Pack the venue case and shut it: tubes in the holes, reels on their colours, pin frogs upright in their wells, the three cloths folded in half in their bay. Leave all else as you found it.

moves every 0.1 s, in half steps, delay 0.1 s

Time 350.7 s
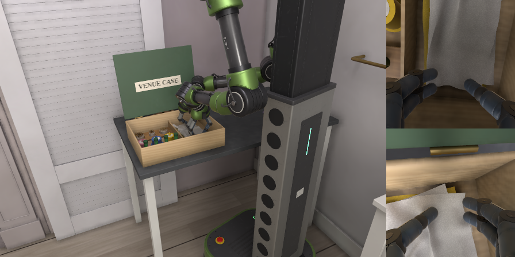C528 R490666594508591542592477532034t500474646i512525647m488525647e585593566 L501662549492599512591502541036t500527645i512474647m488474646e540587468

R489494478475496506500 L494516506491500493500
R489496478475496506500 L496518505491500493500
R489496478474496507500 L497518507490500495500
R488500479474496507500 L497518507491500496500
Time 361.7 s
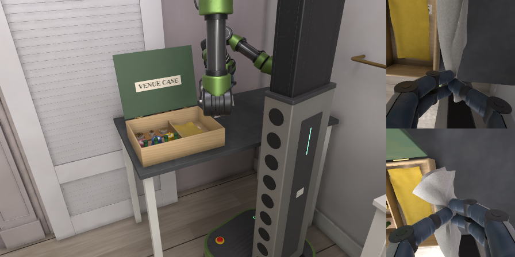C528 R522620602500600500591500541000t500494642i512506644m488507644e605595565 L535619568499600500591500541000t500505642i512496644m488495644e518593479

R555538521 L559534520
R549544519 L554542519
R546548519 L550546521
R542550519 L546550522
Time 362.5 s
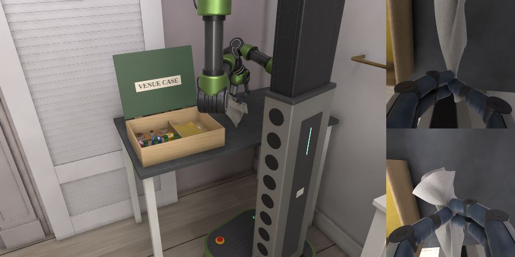C528 R538635609500600500591500541000t500494642i512506644m488507644e614594556 L553634576500600500591500541000t500505642i512496644m488495644e515594486

R542550519 L542552519
R543550521 L543552521
R543550521 L544550523
R543550521 L545552520
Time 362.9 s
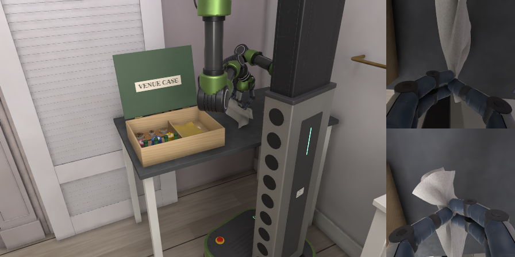C528 R545644613500600500591500541000t500494642i512506644m488507644e615594553 L560644579499600500591500541000t500505642i512496644m488495644e515595490

R543550521 L545550520
R543548521 L545550520
R545548520 L546550522
R545546520 L546550522
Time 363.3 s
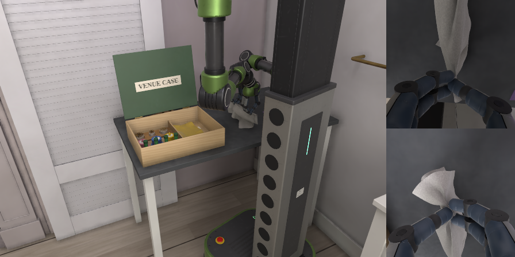C528 R553653617500600500591500541000t500494642i512506644m488507644e615594551 L568653583500600500591500540000t500505642i512496644m488495644e517595496

R545548520 L546550522
R544546523 L546550522
R544546523 L546548522
R543544521 L543544521
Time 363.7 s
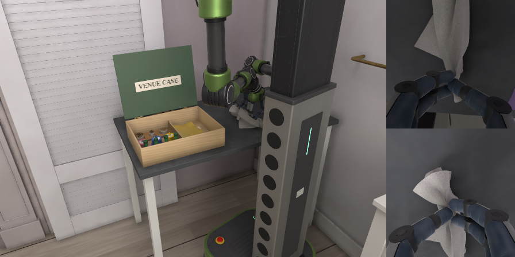C528 R561661620500600500591500541000t500494642i512506644m488507644e613594550 L575662587499600500591500541000t500505642i512496644m488495644e520595503

R539540518 L539540518
R534534514 L535534516
R528526511 L529528513
R519518508 L520520506
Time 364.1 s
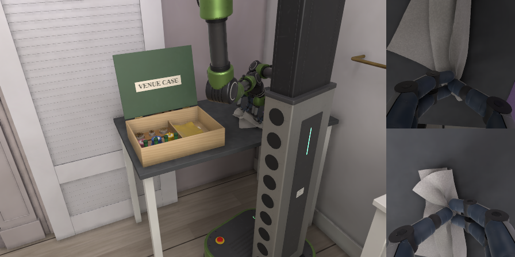C528 R567668624500600500591500541000t500494642i512506644m488507644e611594551 L582669591500600500591500541000t500505642i512496644m488495644e524594510

R512510504 L512512504
R505504501 L505506501
hold
hold
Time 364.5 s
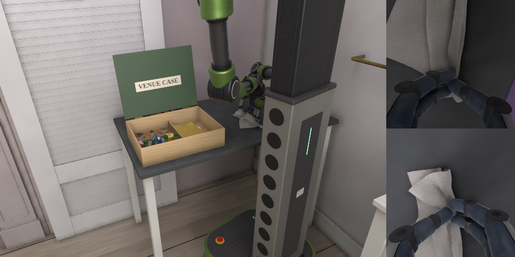C528 R570671625500600500591500541000t500494642i512506644m488507644e610594552 L584671592500600501591500541000t500505642i512496644m488495644e526594512

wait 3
R498500497 L498498497
hold
hold
R499498498
hold
hold
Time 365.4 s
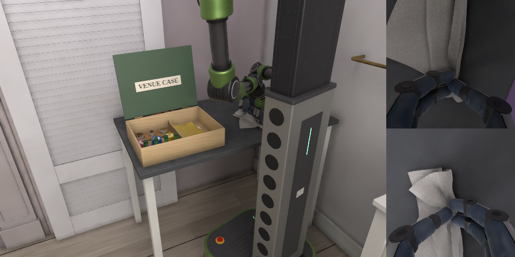C528 R569671625500600500591500541000t500494642i512506644m488507644e610594552 L584671592500600501591500541000t500505642i512496644m488495644e526594512

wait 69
R503498498 L503500498
R507498500 L507500500
R514500503 L514500503
R520500506 L520500506
R527500510 L528500509
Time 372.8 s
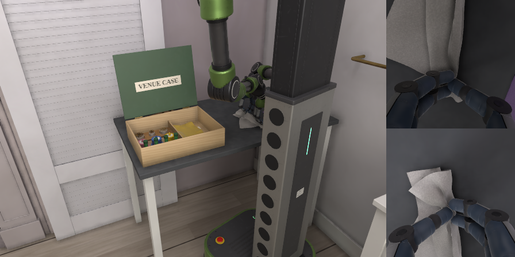C528 R570671625500600500591500541000t500494642i512506644m488507644e610594552 L585671592500600501591500541000t500505642i512496644m488495644e527593513

R532500511 L532500511
R532500511 L534500510
R531500509 L531500509
R526500508 L525500506
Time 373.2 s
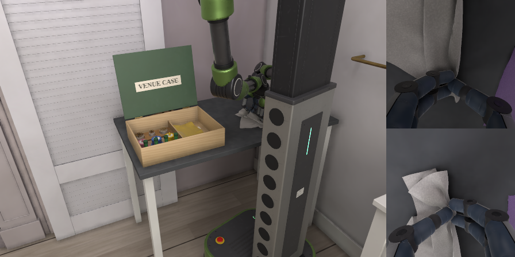C528 R575671627500600500591500541000t500494642i512506644m488507644e609594552 L590671594500600501591500541000t500505642i512496644m488495644e530592517

R521500504 L522498505
R514500503 L514500503
R510500501 L510500501
hold
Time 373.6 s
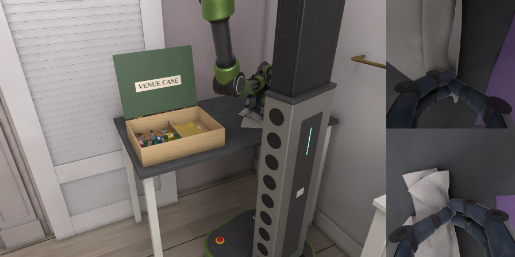C528 R579671629500600500591500541000t500494642i512506644m488507644e608594553 L594671596500600501591500541000t500505642i512496644m488495644e532592519

hold
hold
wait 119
R502498499t500520488i500484492m500484492 L499496498t500481488i500515492m500516491
R503496501t500506496i500497497m500496497 Lt500495496i500502497m500503497
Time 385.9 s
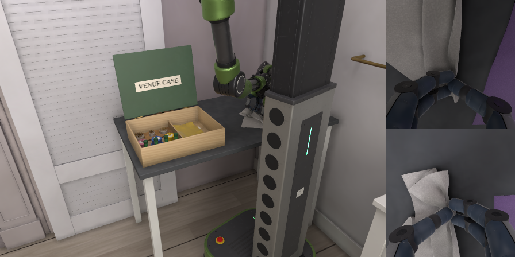C528 R580671629500600500591500541000t500494642i512506644m488507644e608594553 L595671596500600501591500541000t500505642i512496644m488495644e533591520

R505496501t500487502i500513501m500512501 Lt500514502i500485502m500486501
R508496502t500479503i500519502m500519502 L501496497t500522503i500480502m500480502
R508496502t500477504i500520503m500520503 Lt500523504i500478503m500479503
R508496502t500487502i500511502m500512502 L501494497t500513502i500488501m500488501
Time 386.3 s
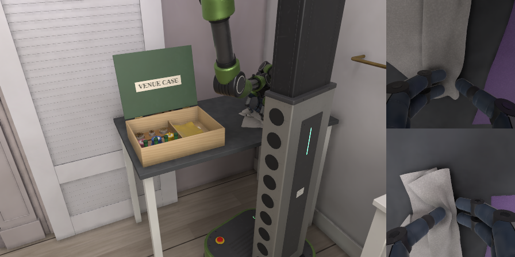C528 R581671630500600500591500541022t500480644i512519646m488519646e608594553 L595671596500600501591500541021t500520644i512482646m488481646e532591520

R508496502t500496500i500504500m500504500 L497494495t500504501
R507496500 L494488494i500499500m500499500
R504492500t500501500 L487480489
R500486500 L481472488500502500500
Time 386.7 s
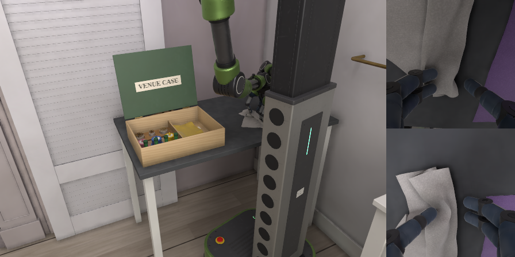C528 R582670630500600500591500541036t500473645i512526646m488526646e607595554 L594670596500600501591500541036t500528646i512474646m488474646e532592519

R498476501 L471468483500506500500
R495464503 L464464479500510500500
R491454505 L460462480500514500500
R486450508 L456464482500516500500
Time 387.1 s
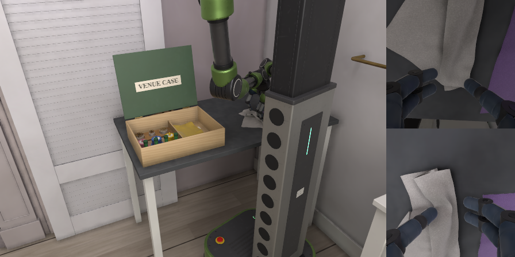C528 R582666631500600500591500541036t500473645i512526646m488526646e607595553 L590664593500600501593500537036t500527646i512474646m488473646e529593515

R477452509 L454468486500518500500
R468458510 L452470487500520500500
R457466507 L453474488499522503500
R451474504 L454476490499524503500
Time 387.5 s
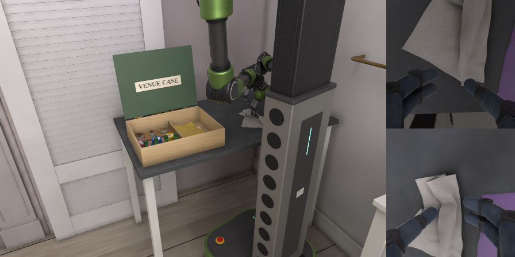C528 R578658633500600500591500541036t500473645i512526646m488526646e608595555 L582659591500600501596499527036t500527646i512474646m488473646e525594510

R449480500 L461482493498522501500
R452486498 L468486494500518500500
R458492497 L478490495500512500500
R466494497 L485494495500508500500
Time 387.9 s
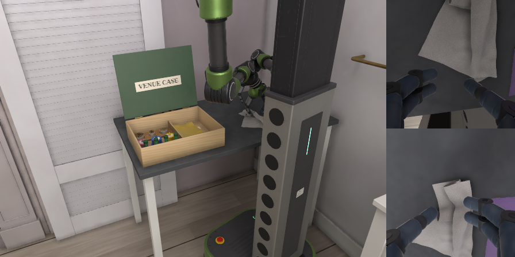C528 R570655633501600500591499541036t500473645i512526646m488526646e608595557 L575656590500600501599500515036t500527646i512474646m488473646e523594509

R476496498
R483498499
hold
hold
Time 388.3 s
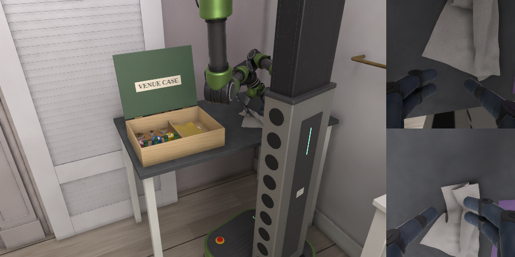C528 R565655634500600500591500541036t500473645i512526646m488526646e608595558 L574655590500600501599500512036t500527646i512474646m488473646e522594508

hold
R499498498500502500500t500498500i500502500m500502500 L498500501500502500500t500502500i500498500m500499500
R497496499 L497502502500506500500
R494494501500504500500 L494506506500514500500
R491494505500506500500 L492512510500520500500m500499500
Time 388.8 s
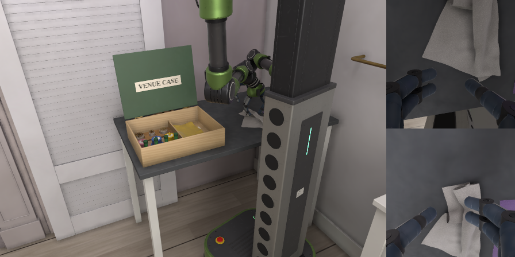C528 R565655634500600500592500540039t500472645i512527646m488527646e608595559 L573655590500600500599500510039t500529646i512472646m488473646e522594509

R490492506500510500500 L489516513500526500500
R488492507500512500500 L487520517500530500500
R487490506500512500500 L485524518500532500500
R487492506500510500500 L485532518500532500500
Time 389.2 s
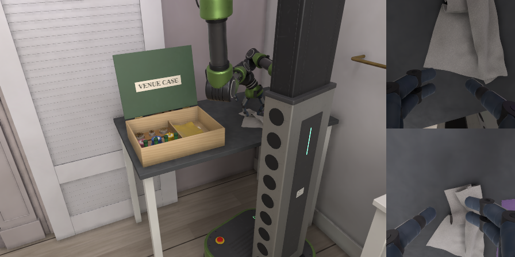C528 R563654635500600500594500535040t500471645i512528646m488528646e608595560 L571659593500600500600500495040t500529646i512472646m488472646e524594513

R490492506500508500500 L489536516500532500500
R491494505501506502500 L489542513500528500500
L492542510500522500500
R497496499500504500500 L494542506501516502500
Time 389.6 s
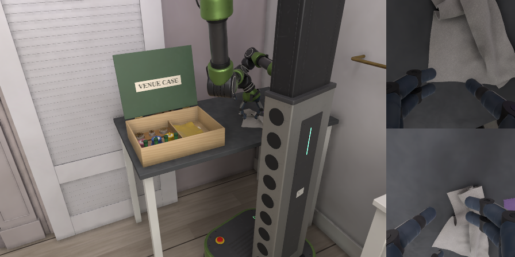C528 R561653636500600500595500530040t500471645i512528646m488528646e607595561 L569665596500600500597500477040t500529646i512472646m488472646e525592519

L497536502501512502500
L498532501500508500500
L500526500500506500500
L499522498
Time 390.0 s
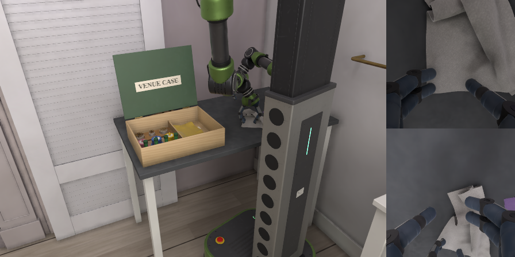C528 R561653637500600499596500529040t500471645i512528646m488528646e607595561 L569672597500600500595500470040t500529646i512472646m488472646e526591523

L499514498
L499508498
L499504498
hold
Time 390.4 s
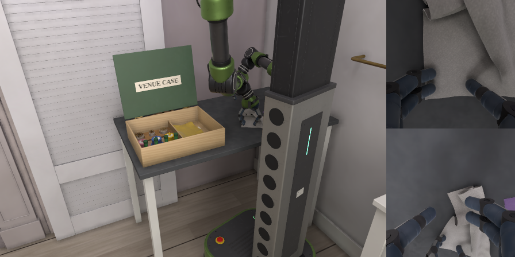C528 R561653637500600500596500529040t500471645i512528646m488528646e607595561 L569674597500600500595500469040t500529646i512472646m488472646e527591525

hold
hold
Lt500491500i500508500m500508500
Lt500488500i500511500m500511500
R499498498 Lt500491500i500512500m500512500
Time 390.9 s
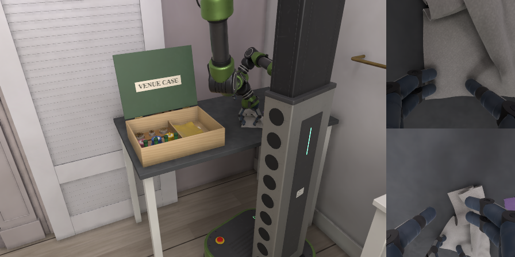C528 R561653636500600500596500529040t500471645i512528646m488528646e607595561 L569674597500600500595500469035t500527646i512475646m488475646e527591525

Lt500493498i500504499m500504499
Lt500480492i500513495m500513495
Lt500469485i500520491m500520491
L499500498t500472485i500521491m500521491
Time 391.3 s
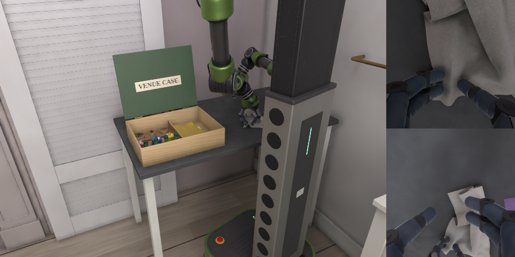C528 R561653637500600499596500529040t500471645i512528646m488528646e607595561 L569675597500600500595500469007t500512642i512487644m488488644e527591525

Lt500484492i500514495m500514495
Lt500487494i500511496m500512496
Lt500489496i500509498m500511497
Lt500491497i500507498m500509497
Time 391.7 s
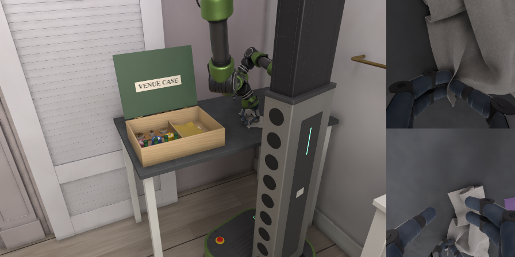C528 R561653637500600499596500529040t500471645i512528646m488528646e607595561 L569675597500600500595500469000t500507640i512493643m488491644e527591525

Lt500493498i500505499m500507498
Lt500486493i500511495m500513494
Lt500480489i500516492m500518492
Lt500480488i500517492m500519491
Lt500480488
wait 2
Lt500480488i500517491
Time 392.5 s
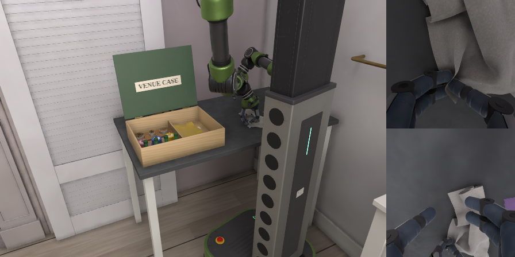C528 R561653637500600499596500529040t500471645i512528646m488528646e607595561 L569675597500600500595500469000t500505641i512493644m488493644e527591525

L498498497
L497494495
L493486488
L489478481m500517492
L481476472
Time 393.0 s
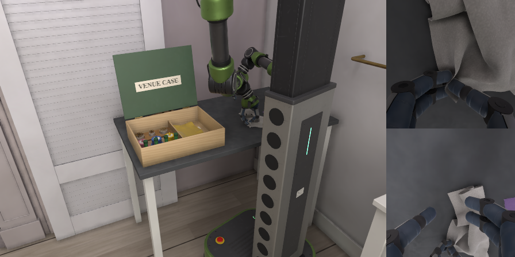C528 R561653637500600499596500529040t500471645i512528646m488528646e607595561 L568673597500600500595500469000t500505641i512493644m488494644e526591524

L474480464
L470488458
L467494452
L466498451500498500500
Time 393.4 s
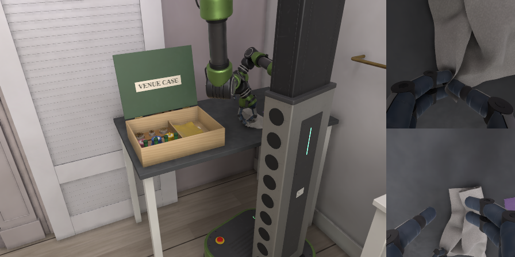C528 R561653637500600499596500529040t500471645i512528646m488528646e607595561 L564670591500600500595500469000t500505641i512493644m488494644e524593517

L466498451
L466498451
L467498450500498500500
L468500451500496500500
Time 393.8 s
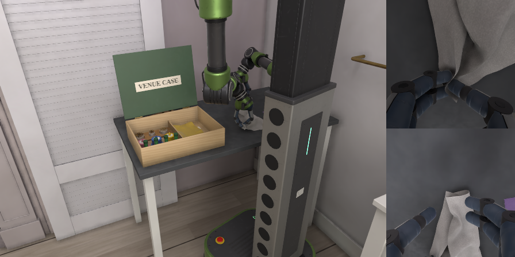C528 R561653637500600499596500529040t500471645i512528646m488528646e607595561 L558670583500600500595500470000t500505641i512493644m488494644e520595507

L468500451
L468500451500496500500
L469498453
L474498460500496500500m500517491
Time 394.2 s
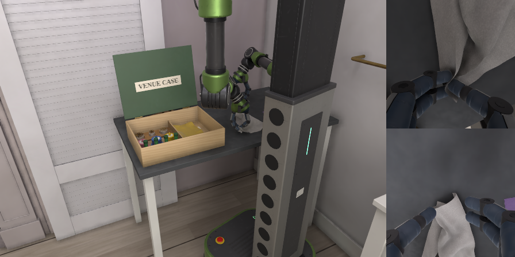C528 R561653637500600499596500529040t500471645i512528646m488528646e607595561 L552670575500600501596500472000t500505641i512493644m488494644e518595498

L478500467
L485500474
L489500481499498503500
hold
